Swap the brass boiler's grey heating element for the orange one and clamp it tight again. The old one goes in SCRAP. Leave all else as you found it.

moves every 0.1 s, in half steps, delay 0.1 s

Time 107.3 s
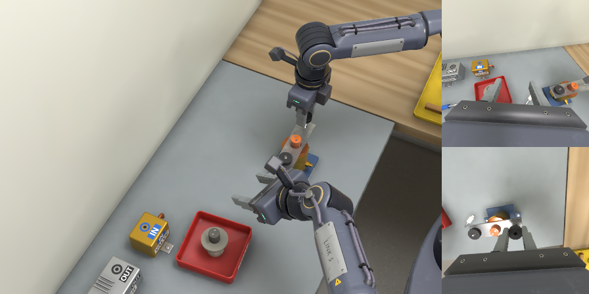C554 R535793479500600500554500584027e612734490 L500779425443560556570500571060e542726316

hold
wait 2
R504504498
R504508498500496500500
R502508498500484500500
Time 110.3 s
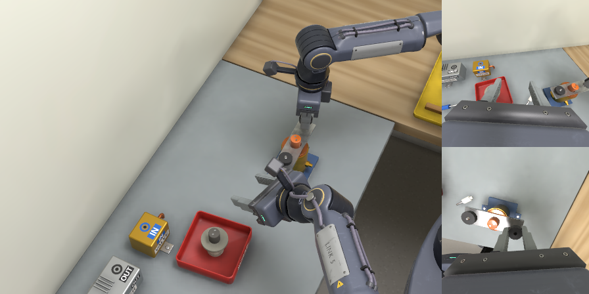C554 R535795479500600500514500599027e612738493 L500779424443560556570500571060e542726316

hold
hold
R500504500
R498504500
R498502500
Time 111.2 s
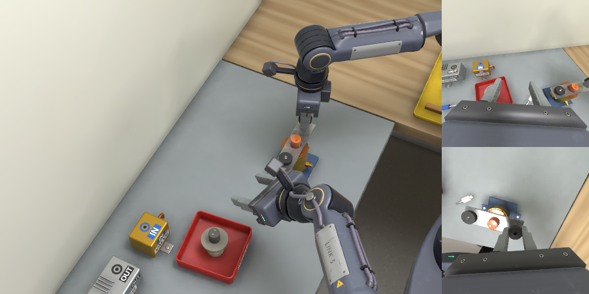C554 R535795479500600500513500599027e612738493 L500779425443560556570500571060e542726316

hold
R506502499
R506502501
R504502502
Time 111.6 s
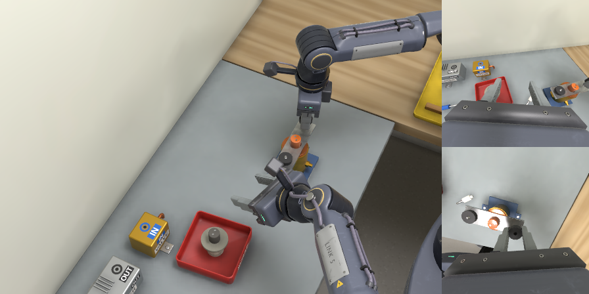C554 R535795479500600500513500599027e612738493 L500779424443560556570500571060e542726316

hold
R500502502
R498502500
R498500496
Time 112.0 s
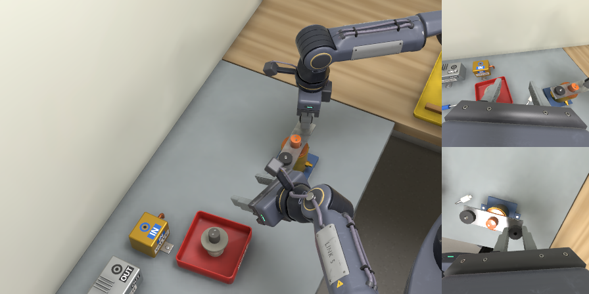C554 R535795479500600500513500599027e612739493 L500779424443560556570500571060e542726316

R500500496
R502500496
hold
hold
hold
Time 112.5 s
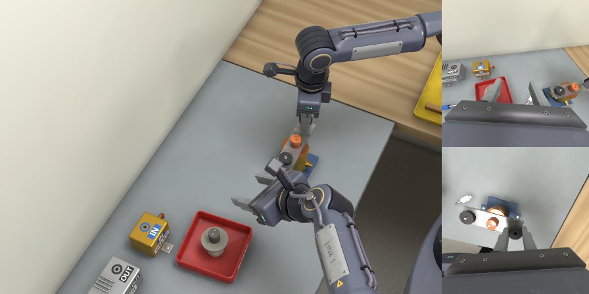C554 R535796479500600500513500599027e612739493 L500779425443560556570500571060e542726316

R500504498
R500512498
R500516496
R502516496500508500500
R500510498500546500500e500496498
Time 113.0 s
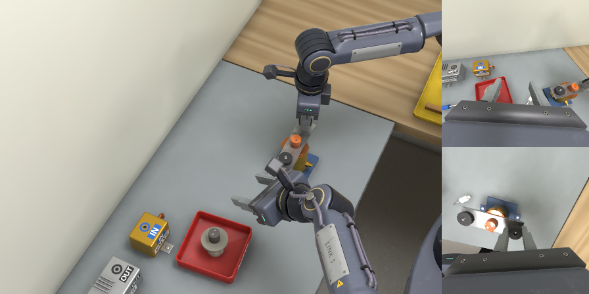C554 R535798479500600500514500599027e612739494 L500779425443560556570500571060e542726316

R500502496500588502500e501484488
R500502496498614502500
R500502496498618502500
R500502496498620502500
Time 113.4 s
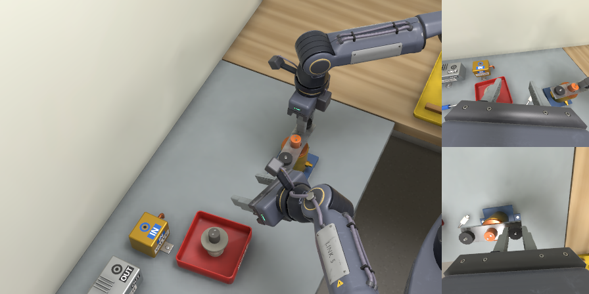C554 R535799479500600500568499573027e612735490 L500779425443560556570500571060e542726316

R500502496498620502500e500476480
R500502496498620502500
R500502496498620504500
R498502496498620504500
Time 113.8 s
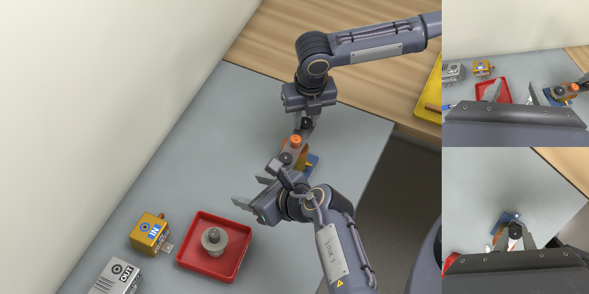C554 R535799479501600501600499498027e612729485 L500779425443560556570500571060e542726316

R498502496498618504500e500484482
R498500496498616504500
R498500496498620504500
R498500496498618504500
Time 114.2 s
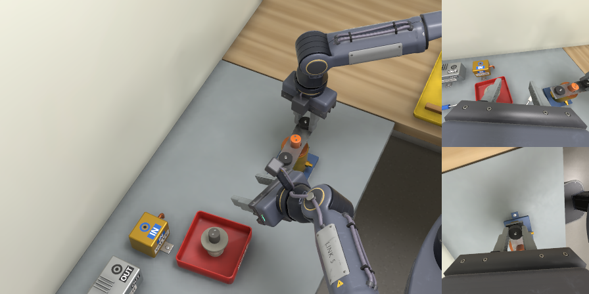C554 R535799479502600500565499424027e611725481 L500779425443560556570500571060e542726316

R498500496500618504500
R498500496500620504500e500488484
R498500498500620504500
R498500498500620504500
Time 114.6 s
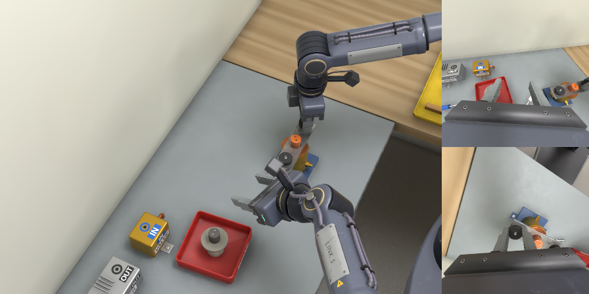C554 R535799479502600500488500401027e611723477 L500779424443560556570500571060e542726316

R498500498500620504500
R498500498500620504500
R498500498500620504500e501492488
R498500498500620504500
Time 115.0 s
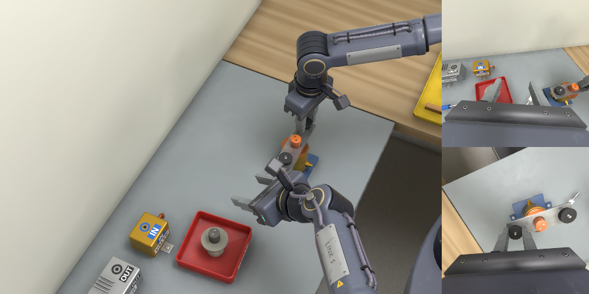C554 R535799479502600500418501443027e610720473 L500779424443560556570500571060e542726316

R498500500500618504500
R498500500500618504500
R500500500500616504500
R500500500500618504500
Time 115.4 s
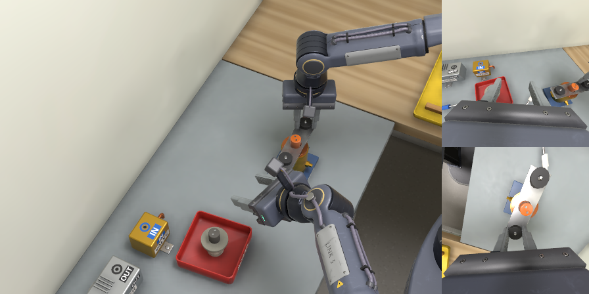C554 R535799479502600499401502513027e610719471 L500779424443560556570500571060e542726316

R500500500500620504500
R500500500500620504500e501494490
R500500500500610504500
R500500498502584504500
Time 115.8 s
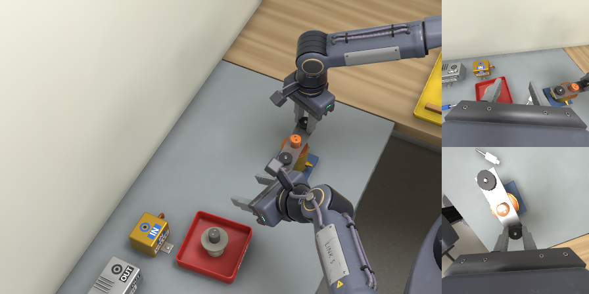C554 R535799479501600499452501587027e609717468 L500779424443560556570500571060e542726316

R500500498502550502500
R500500498502532502500
R500500498500526502500
R500500498500528502500
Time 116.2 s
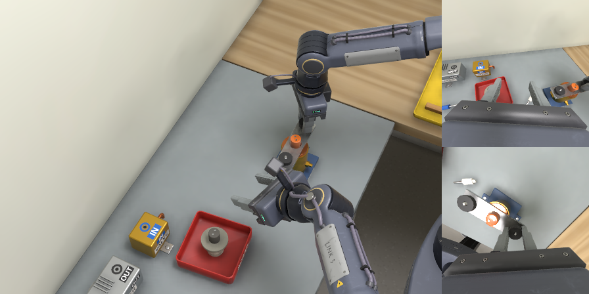C554 R535799479501600500486501599027e609717467 L500779424443560556570500571060e542726316

R500500498500526502500
R500500498500528502500e494492481
R502502498500526502500e486482460
R502500498500522502512e484482456
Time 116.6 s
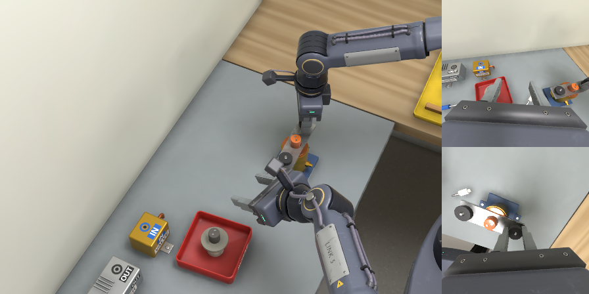C554 R535799479501600500503500600027e608716465 L500779424443560556570500571060e542726316

hold
L502500498
hold
hold
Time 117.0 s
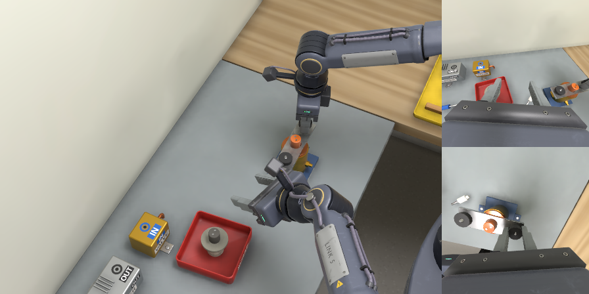C554 R535799479501600500513500599036e607714460 L500779424443560556570500571060e542726316

hold
hold
R500498500
hold
hold
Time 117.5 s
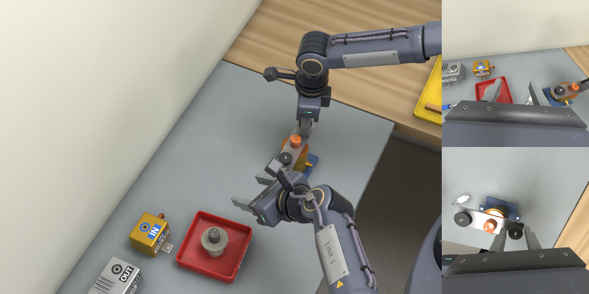C554 R535799479500600500513500599039e607714460 L500779424443560556570500571060e542726316

R502498498
R502498498502476500500
R502498498502430500500
R502498498502396500500
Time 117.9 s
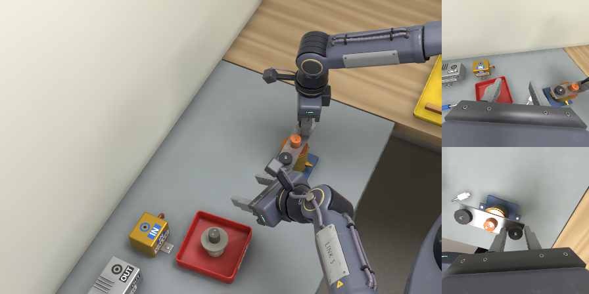C554 R535799479500600500491500600039e607714460 L500779424443560556570500571060e542726316

R502498498502386500500
R502498498502382498500
R502500500502382498500
R500500500502382498500
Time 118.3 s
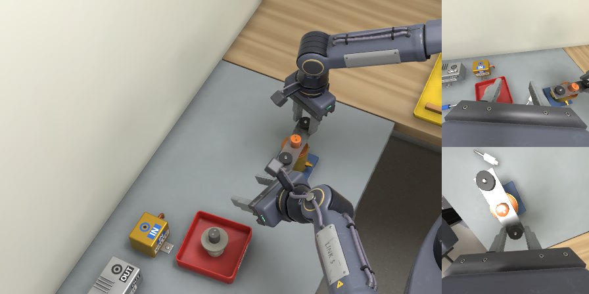C554 R535799479500600500421500561039e608715462 L500779424443560556570500571060e542726316

R500498498502382500500
R502498498502384500500
R502498498502384500500
R502498498502382498500
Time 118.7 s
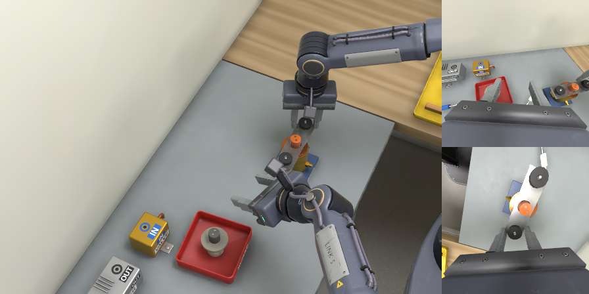C554 R535799479500600500402500483039e609715464 L500779424443560556570500571060e542726316

R502498498502382498500
R502500498502384498500
R500500498500384500500e502510520
R500498498500384500500
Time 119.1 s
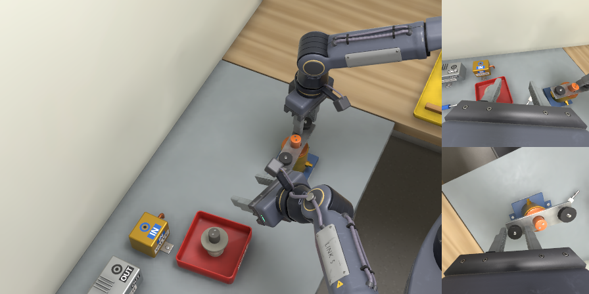C554 R535799479500600500448500415039e609717467 L500779424443560556570500571060e542726316

R502498500502384500500
R502498498504382500500
R502500498502382498500
R502500498502384498500
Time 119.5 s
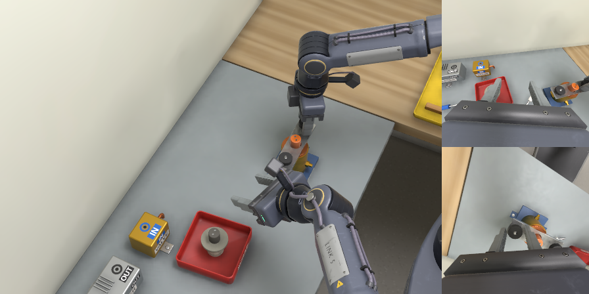C554 R535799479500600500528500404039e610718470 L500779424443560556570500571060e542726316

R500498500502382500500
R502498498502382500500
R502498498502384500500
R502498498502380500500e502514520
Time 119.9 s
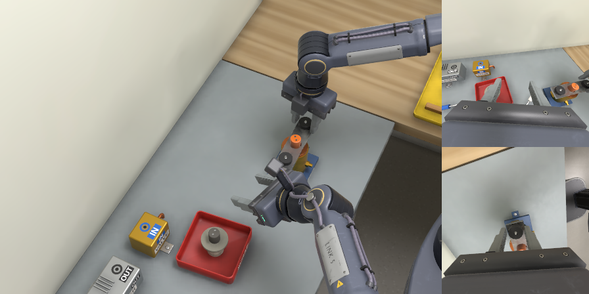C554 R535799479500600500585500447039e611719472 L500779424443560556570500571060e542726316

R500498498502382500500
R500500498502384500500
R502498498502384500500
R502498498502380498500
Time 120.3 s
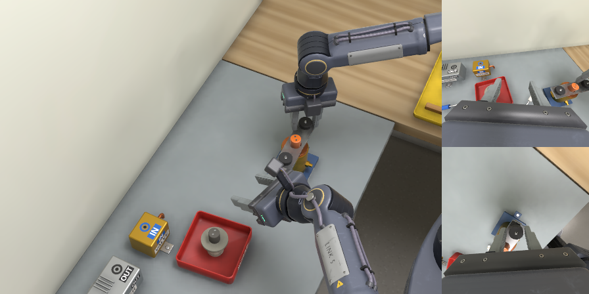C554 R535799479500600500593500538039e611722476 L500779424443560556570500571060e542726316

R502498498502382500500
R500498498502384500500
R502498498502384500500e502520524
R502498498502406500500
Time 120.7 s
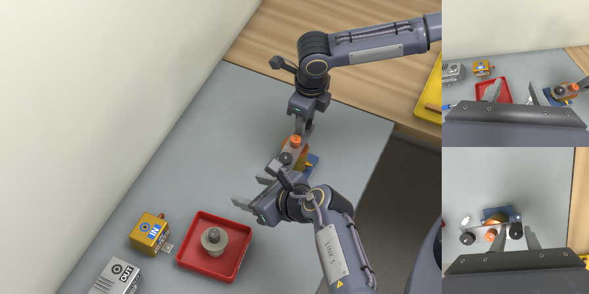C554 R535799479500600500534500594039e612725480 L500779424443560556570500571060e542726316

R502500500502450500500
hold
hold
R502498498500502500461
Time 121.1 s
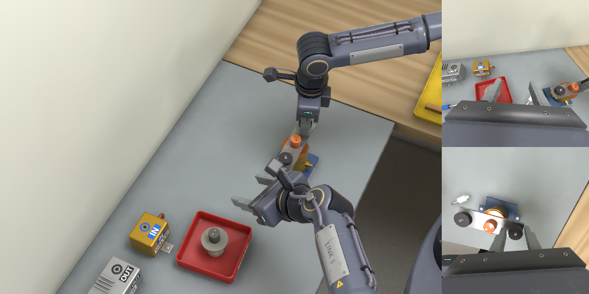C554 R535799479500600500513500599039e612726481 L500779424443560556570500571060e542726316

hold
hold
hold
hold
hold
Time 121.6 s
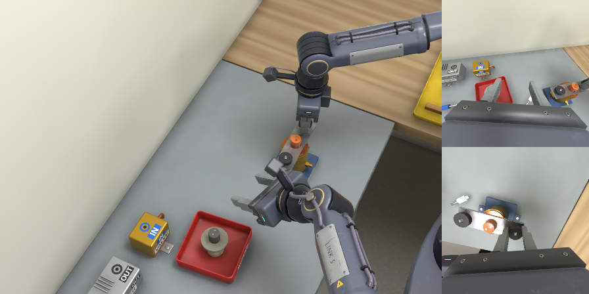C554 R535799479500600500513500599027e612726481 L500779424443560556570500571060e542726316

R500498496498524500500
R500498496498570500500
R500498496498604502500
R500498496496616502500
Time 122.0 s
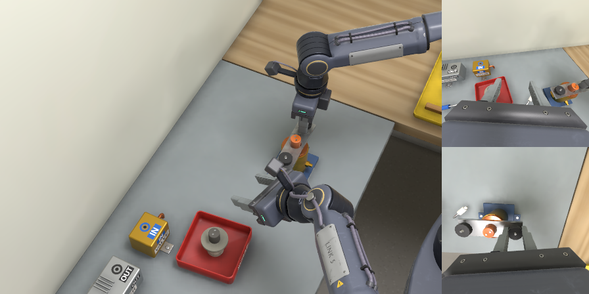C554 R535799479501600501552499586027e612724479 L500779424443560556570500571060e542726316

R500498496496618502500
R500498496496618504500
R500498496498616504500
R500498496498616504500
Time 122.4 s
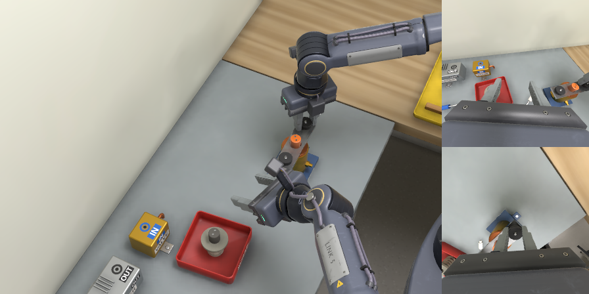C554 R535799479501600501598499518027e611721475 L500779424443560556570500571060e542726316

R500498496498616504500
R498498496498620504500
R498498496498618504500
R498498496497618506500e501494492
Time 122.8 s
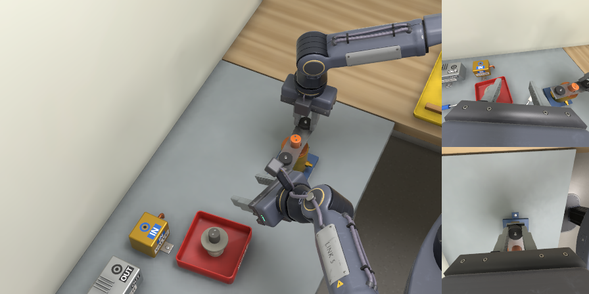C554 R535799479502600500579499438027e610719472 L500779424443560556570500571060e542726316

R498498498499616506500
R498498498500620504500
R498498498500620504500
R498498498500618504500
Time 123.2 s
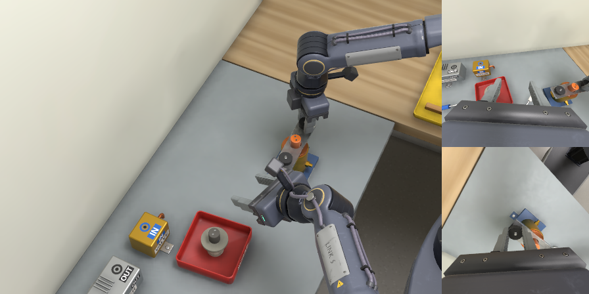C554 R535799479501600500508500400027e609718469 L500779424443560556570500571060e542726316

R498498498500618504500
R498498498500616504500
R498496498500616504500
R498496500500618504500
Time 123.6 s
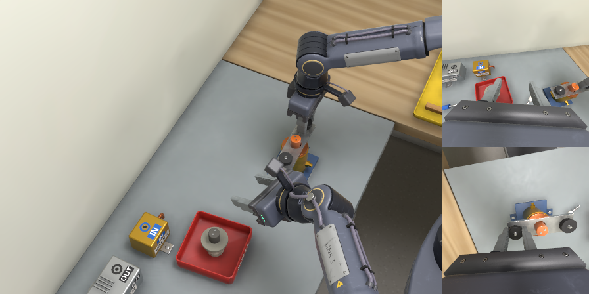C554 R535799479502600500439501421027e609717467 L500779424443560556570500571060e542726316

R498496500500616504500
R498496500500620504500
R498496500500616504500
R500496500500616504500
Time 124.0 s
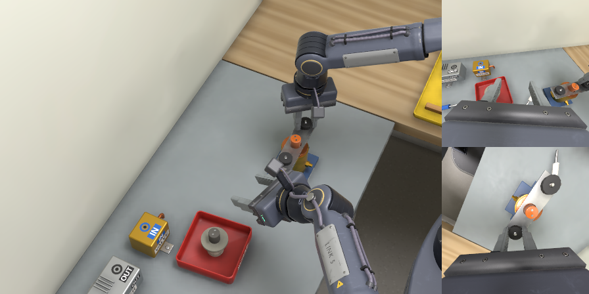C554 R535799479502600500400502493027e608716464 L500779424443560556570500571060e542726316

R500496500500616504500e503496494
R500496500500616504500
R500496500500618504500
R500496500500618504500
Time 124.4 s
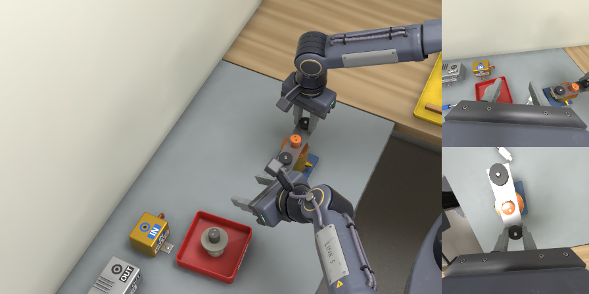C554 R535799479502600499434502575027e607715462 L500779424443560556570500571060e542726316

R500496500500618504500
R500496500500618504500
R500496500500592502512
R500496498500550502500
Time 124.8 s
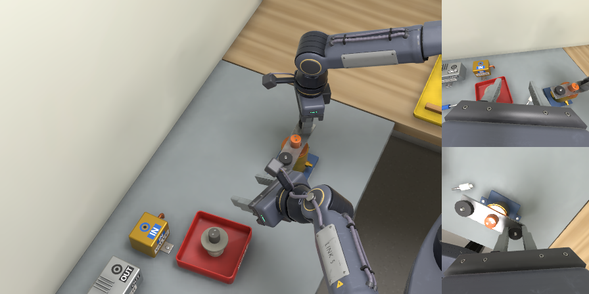C554 R535799479501600499507500600027e606714459 L500779424443560556570500571060e542726316

hold
hold
hold
hold
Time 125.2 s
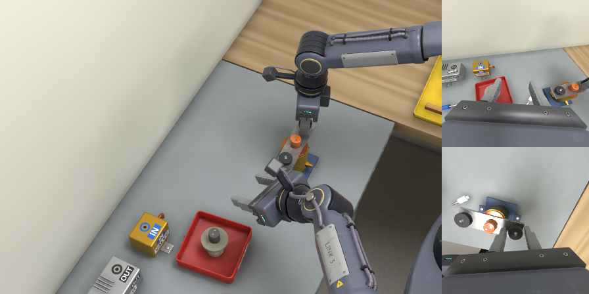C554 R535799479500600500513500599039e606713459 L500779424443560556570500571060e542726316

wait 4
R504500500
hold
hold
hold
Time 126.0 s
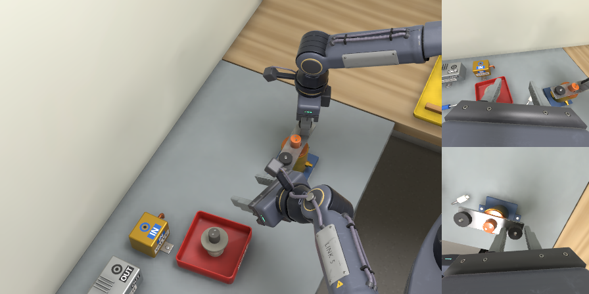C554 R535799479500600499513501599039e606713459 L500779424443560556570500571060e542726316

R500498500502454500500
R500498500502408500500
R502498498502386500500
R502498498502384500500
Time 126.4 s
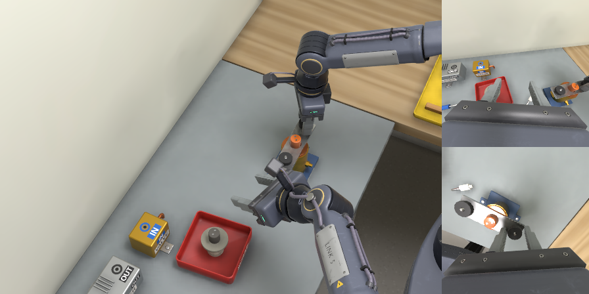C554 R535799479500600500471500596039e607714460 L500779424443560556570500571060e542726316

R502498498502384500500
R502498498502384498500
R502498498502382498500e504508519
R502498500502382500500
